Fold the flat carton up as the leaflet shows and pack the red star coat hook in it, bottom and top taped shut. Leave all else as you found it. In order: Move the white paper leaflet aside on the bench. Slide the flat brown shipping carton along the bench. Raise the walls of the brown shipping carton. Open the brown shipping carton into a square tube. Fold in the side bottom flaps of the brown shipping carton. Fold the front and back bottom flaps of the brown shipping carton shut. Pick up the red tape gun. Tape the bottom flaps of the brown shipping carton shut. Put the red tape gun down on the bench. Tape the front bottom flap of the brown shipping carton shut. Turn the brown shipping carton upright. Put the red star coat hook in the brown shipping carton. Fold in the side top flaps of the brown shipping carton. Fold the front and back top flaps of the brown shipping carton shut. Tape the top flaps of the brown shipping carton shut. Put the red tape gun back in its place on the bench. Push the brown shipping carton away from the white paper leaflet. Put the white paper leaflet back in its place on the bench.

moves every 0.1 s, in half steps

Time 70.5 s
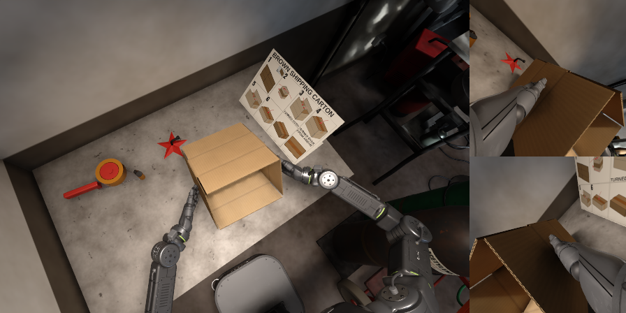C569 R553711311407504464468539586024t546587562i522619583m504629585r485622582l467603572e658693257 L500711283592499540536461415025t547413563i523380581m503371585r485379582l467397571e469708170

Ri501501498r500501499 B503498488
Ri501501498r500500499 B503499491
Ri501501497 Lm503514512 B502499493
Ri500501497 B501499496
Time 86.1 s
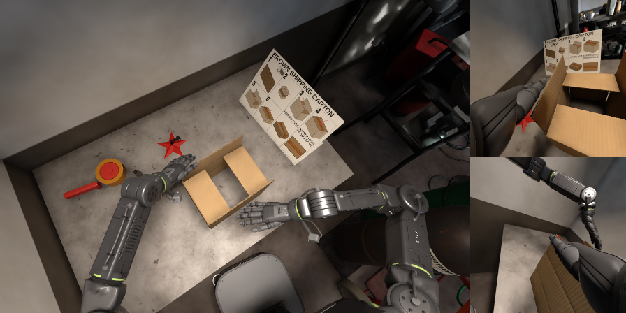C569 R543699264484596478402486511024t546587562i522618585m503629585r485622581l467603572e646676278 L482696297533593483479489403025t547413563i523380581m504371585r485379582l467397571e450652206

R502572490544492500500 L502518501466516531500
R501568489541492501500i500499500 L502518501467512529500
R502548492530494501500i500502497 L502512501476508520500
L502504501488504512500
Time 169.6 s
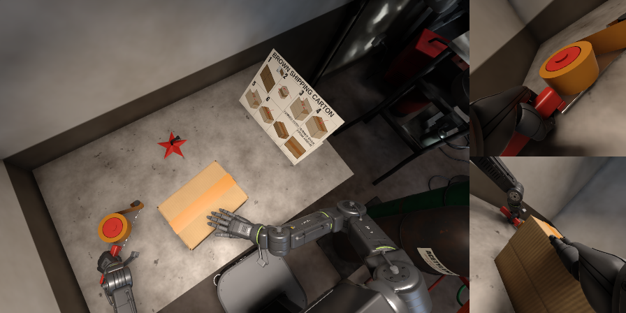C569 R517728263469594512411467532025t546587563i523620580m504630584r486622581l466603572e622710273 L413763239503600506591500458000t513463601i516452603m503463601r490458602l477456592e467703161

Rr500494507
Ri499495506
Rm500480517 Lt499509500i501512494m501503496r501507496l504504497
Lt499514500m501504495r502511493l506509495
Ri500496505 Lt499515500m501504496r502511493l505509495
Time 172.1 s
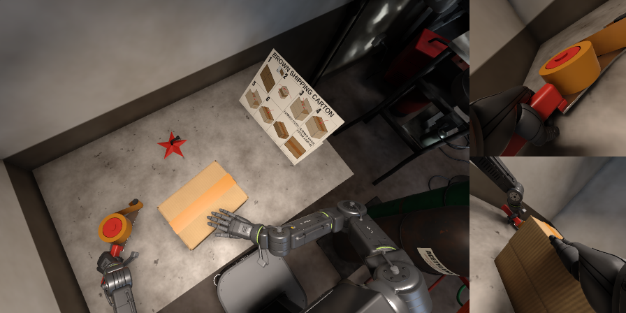C569 R517727263469594512411466532025t546587563i523620581m504629585r485622582l466603572e622710273 L413763239503600506591500458000t512478604i516471589m504475587r494480572l485476574e467702161

Rr501494506 Lm500503494r500500495
Li501500499m500503494
Rr500496504 Li500500499m500502494r499501494
Ri499495505 Lm500502494r499501493
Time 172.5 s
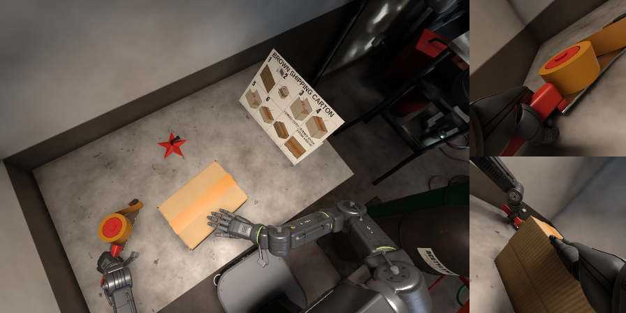C569 R517727263469594512411466532025t546587563i523620581m504629585r485621582l466603572e622710273 L413763239503600506591500458000t512478604i517471588m504476584r493480570l485476574e467702161

Lm500502494r499502492
Rm501479518 Lm500502494r499502492
Lm500502494r499502492
hold
Rm500479518 L500488500
Ri499495506m500480517 L500472500
Rr501496504 L500446500t500497500m500502494
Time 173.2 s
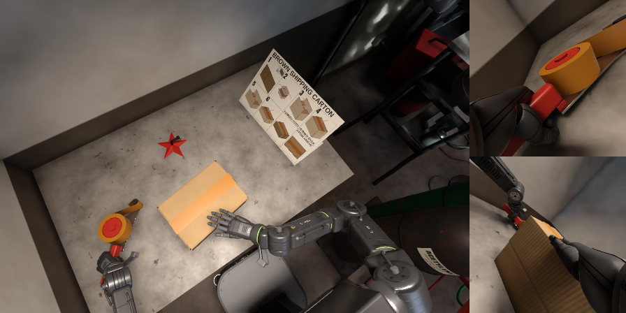C569 R517728263469594512411466532025t546587563i522621581m503630585r485622582l466603572e622710273 L413761239503600506591500458000t512478604i517471588m504476580r492480568l484476574e467702161

Ri500495506 L500430500
Rm501480517 L500438500i500500499m500502494
L502460501i500502498m500501494
Ri500496505 L502482501r500500494
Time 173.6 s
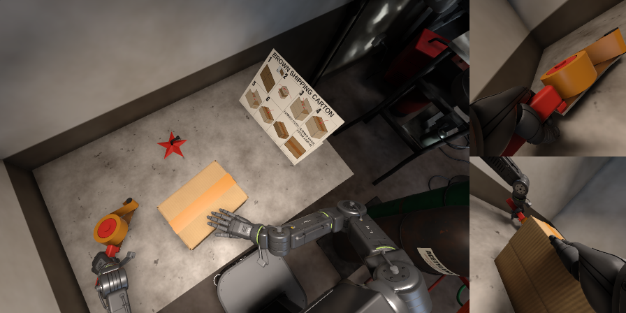C569 R517728263469594512411466532026t546587563i522621581m504630585r485622582l466603572e622710273 L413752239503600505591499458000t512478604i517470588m504476577r492481568l484476574e464699158

Li500502498m501501494
Ri500495505 Lm501501494
Ri500494506
Rm501480516 L502496501504500500500i499504494m500500495r501498497l502499498
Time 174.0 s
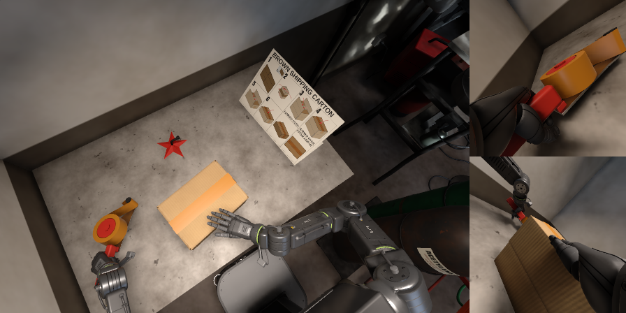C569 R517728263469594512411466532026t546587563i522621581m504630585r485622581l466603572e622710273 L413752239503600505591499458000t512478604i517470588m505476573r492481568l484476574e464699158

Lm500502493l503501495
Rr500495505
Rm501479517 Ll503502495
Li500503498l503501495
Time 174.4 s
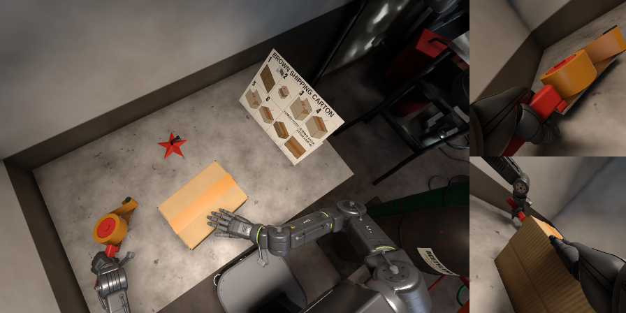C569 R517728263469594512411466532025t546587563i523621581m504629585r485622582l466603572e622710273 L413752239503600506591500458000t512478604i517471586m505476572r493480568l484477569e464699158

Ri500494506r501495506
Ll503500496
hold
Rm500478517
Rr500495505 Ll503501495
Rm500478518 Ll503501494
Rm500478518
Rm501477518
Rm501478518 Lt500495500l503501496
Ri499494506 L502492501t501493500
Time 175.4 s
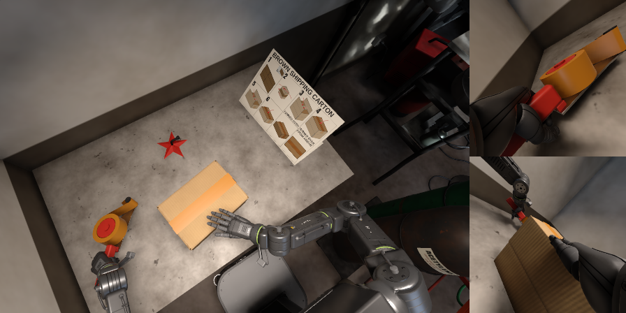C569 R517727263469594512411466532025t546587563i523620581m504629585r485622582l466603572e622710273 L413752239503600506591499458000t512478604i517471586m505476572r493480568l484477567e464699158

L500462500t501492500e486482492
L500426500503500502500e479468485
Ri500494507 L503412499509504512500
L506420499515508526500
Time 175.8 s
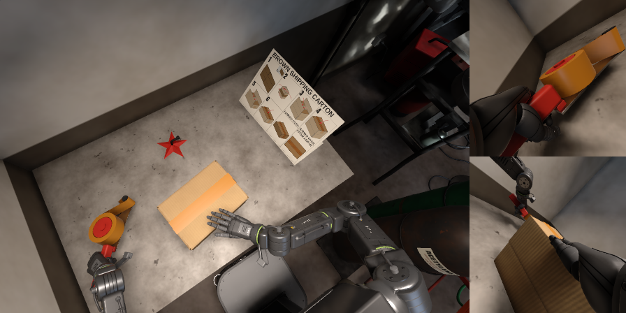C569 R517727263469594512411466532025t546587563i522620581m504629585r485621582l466603572e622710273 L413743239501600507591502458000t513478605i517471586m505476572r493480568l484477567e462695156

L508436498518510535500r501499497
Ri500494506 L507444497521512539500t499492499
L507444497521512541500m500502493r501498497
L508444498521512541500
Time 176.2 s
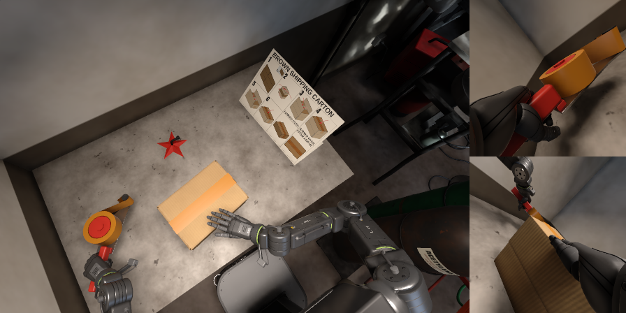C569 R517727263469594512411466532025t546587563i522621581m504629585r485621582l466603572e622710273 L413733239481597517585525453000t513478605i517471586m505476572r494479568l484477567e463693148

Rr501496504 L508444498522512540500
L507446500522512540500
Rm500477518 L506446499522514540500
L506446499524514541500e524510468
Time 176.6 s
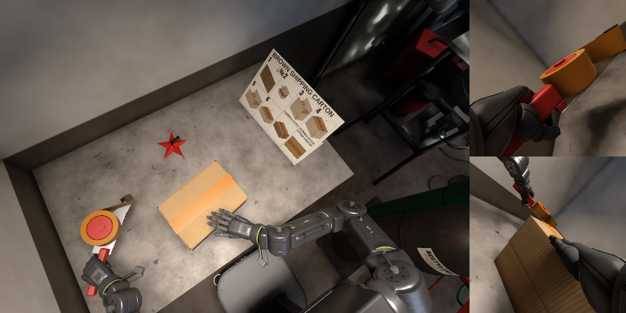C569 R517727263469594512411466532025t546587563i523621581m504629585r485621582l466603572e622710273 L413724239461587530573549452000t513478605i517471586m504475572r494478568l485477567e466693141

L507444497525514539500e528516470
Rm501477519 L507444497525514539500i500503497r501499497e535524474
Rr501496505 L507444497523514538500i499503496e542534481
L504444498523514538500e548542487
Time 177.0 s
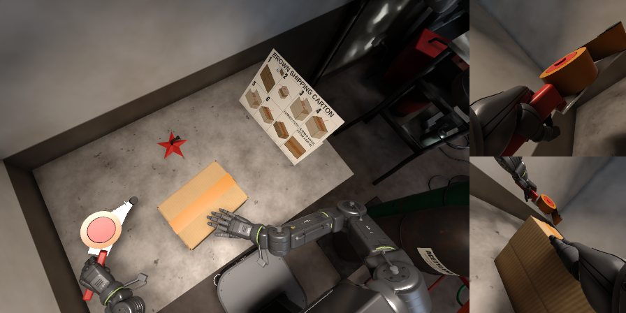C569 R517727263469594512411466532025t546587563i523621581m504629585r485622582l466603572e622710273 L413714239446572544555569454000t513478605i517472585m504475572r495478569l485477567e471696137

L504442498523514538500e554550496
Rm500478518r500496504 L504440498523516538500e561558505
Rr500497504 L504438498523516538500e567566518
L502438497523518538500i499502497e574576536
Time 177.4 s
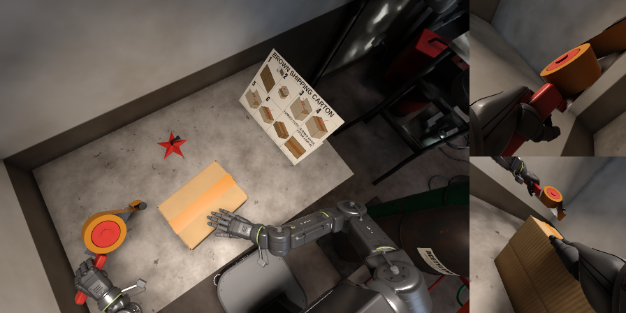C569 R517727263469594512411466532025t546587563i523621581m504629585r485622582l466603572e622710273 L413704239437553557534585459000t513478605i516473583m504475572r495478569l485477567e480704136

L502436497523518538500i499502496r501499497e582586561
L502434497522518537500l502501495e586588589
L501432498520518536500i499502496e576580609
Rr500496504 L503426499522520537500l501501495e557560613
